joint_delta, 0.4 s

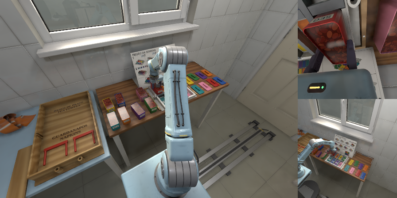R joints 26 46 9 84 -23 60 -32, 613 -208 71, 0 2 -100, 0 100 2, 53. Torso joints 472. Base. Camera 11 147 661, 61 -32 -72, -46 -89 0

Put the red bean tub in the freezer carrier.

R498507498505502484507490 B500500500
